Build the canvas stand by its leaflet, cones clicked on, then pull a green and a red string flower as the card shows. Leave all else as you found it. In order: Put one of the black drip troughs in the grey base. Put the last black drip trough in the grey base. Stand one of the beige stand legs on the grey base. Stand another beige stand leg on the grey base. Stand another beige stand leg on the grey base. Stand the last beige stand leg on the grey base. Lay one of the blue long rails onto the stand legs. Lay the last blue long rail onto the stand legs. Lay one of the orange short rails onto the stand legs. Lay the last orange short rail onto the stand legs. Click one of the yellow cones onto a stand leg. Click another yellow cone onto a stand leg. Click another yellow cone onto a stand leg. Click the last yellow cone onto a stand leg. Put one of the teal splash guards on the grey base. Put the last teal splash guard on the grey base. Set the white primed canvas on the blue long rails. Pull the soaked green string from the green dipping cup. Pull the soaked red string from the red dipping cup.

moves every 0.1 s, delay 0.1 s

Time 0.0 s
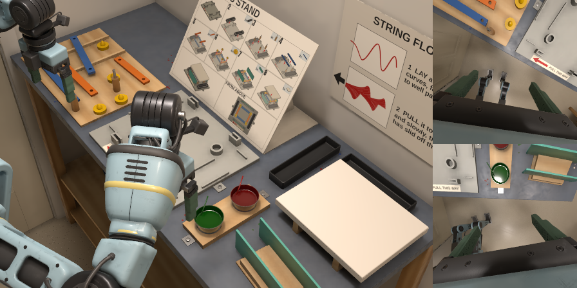C544 R474705420500600500579500439110e455683353 L401710511499600500579501439110e333665544

hold
R500497500 L500497500e502504500
R500490500e500490499 L500489500e504510500
R500481500e499483499 L500481500e506510498
R500477500e499479500 L500477500501500500500e506506496
R500479500501500499500e499481499 L500480500e505501496
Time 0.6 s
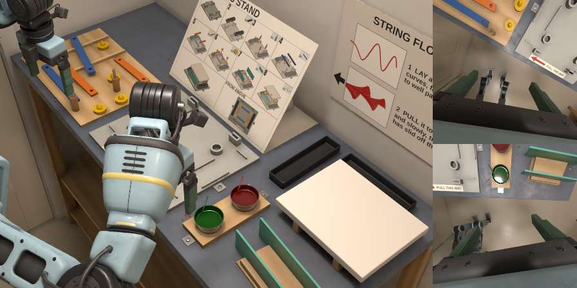C544 R474699420500600500579500439110e455679353 L402703511499600500579501439110e334668543

R500483500e498482498 L500484500e503498496
R500483500500500500500e498479498 L500483500e503497495
R500484500e498477498 L500484500e503499494
R500490500499500501500e498480497 L500491500e503504494
Re499489498 L500499500499500500500e504509496
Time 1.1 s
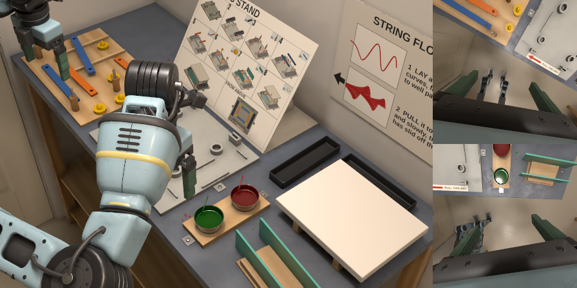C544 R473689420500600500579500439110e454667353 L402693511500600501579501439110e336668540

Le502508498
R500501499
hold
R500499500
B501499500
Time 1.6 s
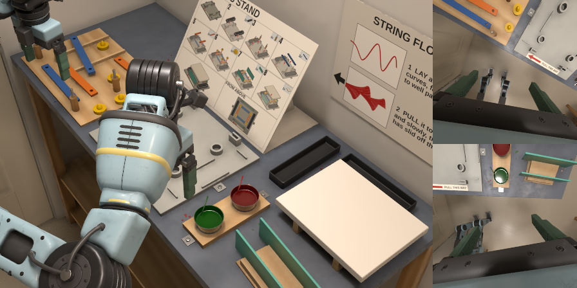C544 R474689419500600500579500439110e454665352 L402694511500600500579500439110e337670539

B503496501
B507491502
B511486503
B515481504
B519476505
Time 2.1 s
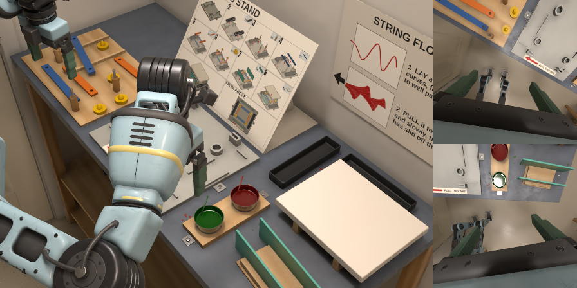C544 R481689421500600500580500440110e462665353 L408694512500600500579500439110e343670539

B522472506
B524470506
B526468507
B527466507
B528465507
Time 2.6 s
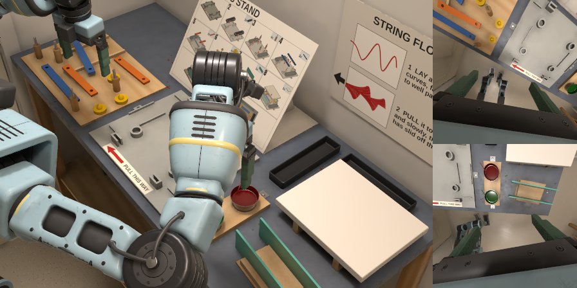C544 R500689425500600500581500442110e480665356 L425694514500600500581500441110e358670540

B528464508
B527465508
B526467507
B525469506
B523472506
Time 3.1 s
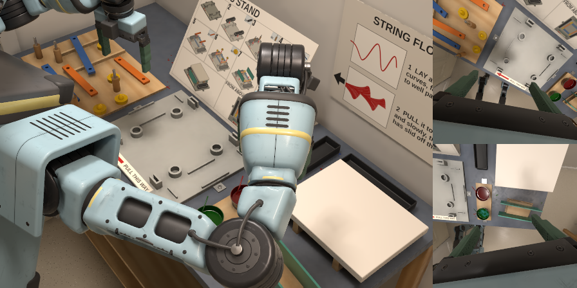C544 R525689430499600500583500444110e507665361 L448694517499600500582500443110e379670541

B520475505
B516479504
B512484503
B508490503
B504495502
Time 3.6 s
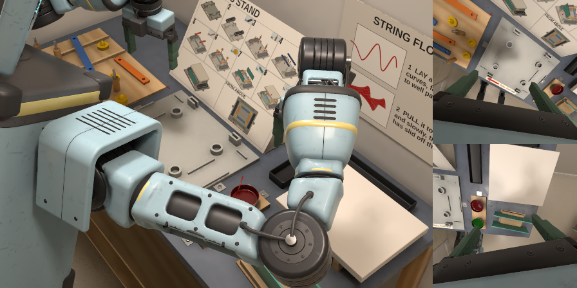C544 R540689434499600500584501445110e526665365 L462694520499600500583500445110e395670543

hold
hold
hold
hold
hold
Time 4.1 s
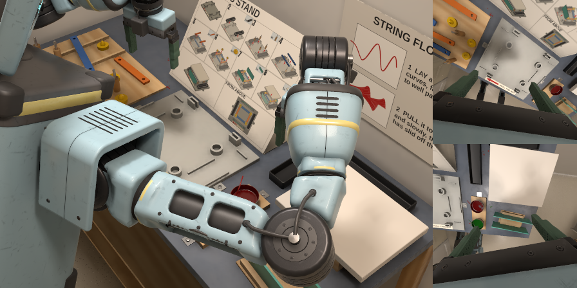C544 R540689434500600500584500445110e526665366 L461694520500600500583500445110e395670543

hold
R500500500
R501502500500501501500
R502503500501502501500
R502504500501502501500
R503505500501503501500
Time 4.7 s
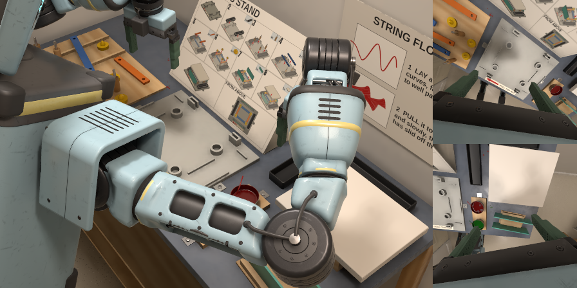C544 R541690434499600501583502444110e526665365 L461694520500600500583500445110e395670543

R503507500501504502500
R503509501501504502500
R504510502502504503500
R504510502502504503500e500511500 Le500499500
R504512502502505503500e501511503
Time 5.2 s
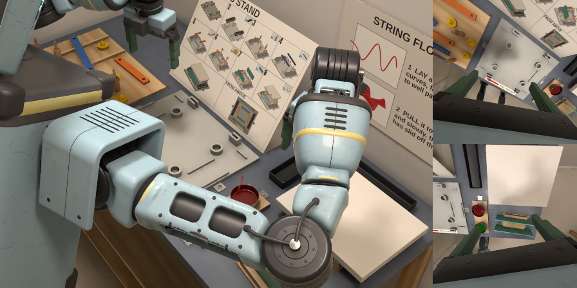C544 R543695435494600504578507438110e526669365 L461694520500600500583500445110e395670543

R504513505502505503500e500513502
R504515506502505504500e501511503
R504515507502505504500e501511503
R503517508502505504500e502512506
R502517511502505504500e502514507
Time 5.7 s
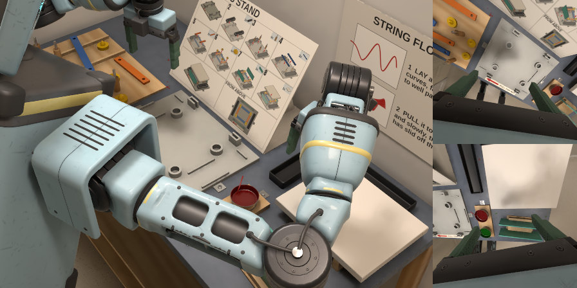C544 R545702438488599508572514432110e526674366 L461694520500600500583500445110e395670543

R502517513501504504500e503513509
R501518515501504504500e503512509
R500518516501504503500e503512510
R499517518501503503500e504512513
R499516520501502503500e504510514
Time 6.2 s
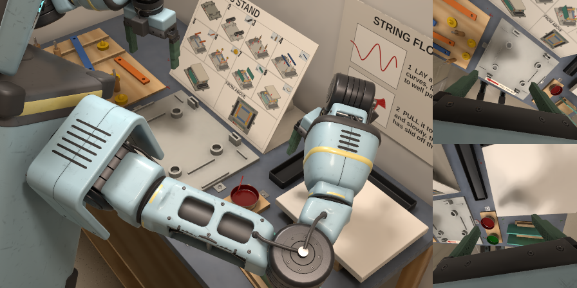C544 R545712446481598511565521427110e528681371 L461694520500600500583500445110e395670543

R498516521501502503500e505507516
R498515522500502502500e505506516
R497514523e505505517
R497511523500501500500e505502518
R497511523499501500500e505501518
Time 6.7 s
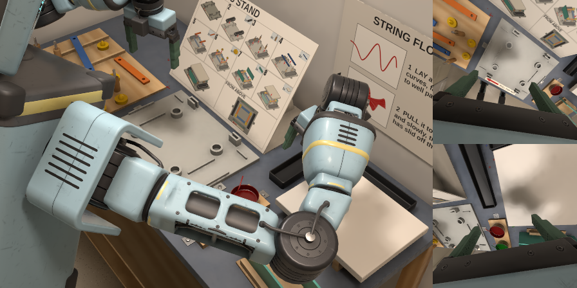C544 R544720458478597512562523425110e531685380 L461694520500600500583500445110e395670543

R497510523499500499500e506499521
R497508522498500499500e505497519
R498506521498500498500e505495519
R499505520498500497500e504495518
R500504518498500497500e504493517
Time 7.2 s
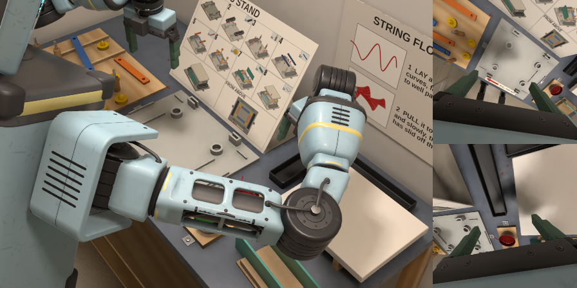C544 R542725471480598508562519424110e534684391 L461694520499600500583500445110e395670543

R501503517498500496500e504490517
R501502516498500496500e503491516
R502500514498500495500e502491513
R503500512498500495500e502490513
R504500511499500496500e502490511
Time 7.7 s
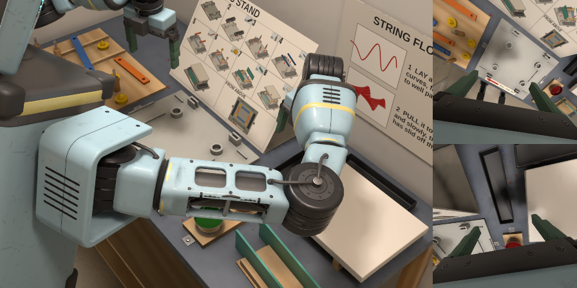C544 R543726479488599504564510423110e535680400 L461694520500600500583500445110e395670543

R504499509499501496500e501491509
R504498508498501496500e501490510
R504497507499500496500e501491508
R503499505499500496500e501493507
R503498504499500497500e500494505
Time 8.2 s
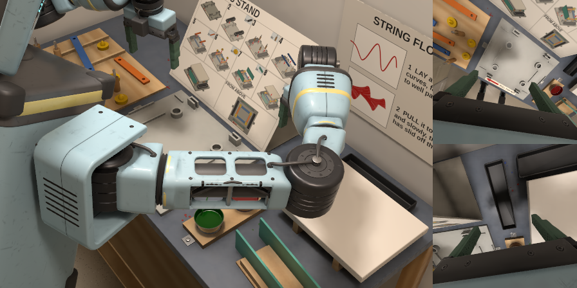C544 R545725484496600501563504423110e536675406 L461694520499600500583500445110e395670543

R503498503499500498500e500495504
R503499502
R501500501500501499500
hold
hold
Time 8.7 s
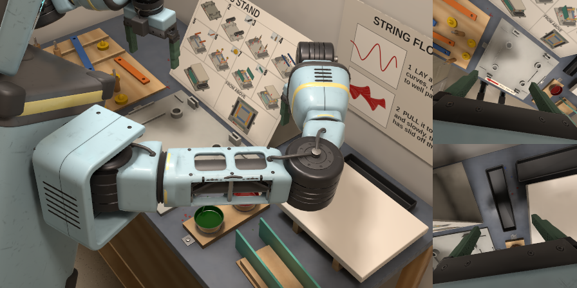C544 R546724485499600500563501422110e536673408 L461694520500600500583500445110e395670543

hold
R501505500500499500460 L496489503500500500460e493487504
R501510500500499500460 L489480508500500500460e487472508
R500511500500500500461 L477490517500500500460e469474517
R500511500 L465507526500499500460e453481523
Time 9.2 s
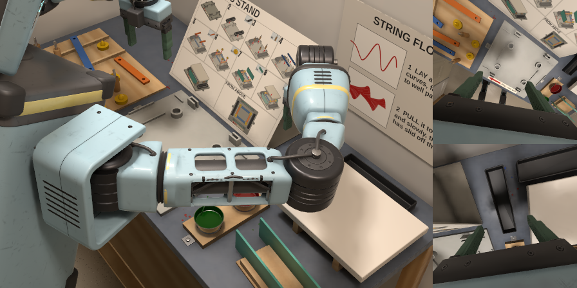C544 R547728485499600501563501423078e536674408 L456689524499600500583501445077e388662547

R500511501 L460515530500499500461e446483522
R500511501 L460517530e446483517
R500511500 L460518529e448490513
R500511500 L460517529500499500500e453503510
R500512501 L460518530e455512508
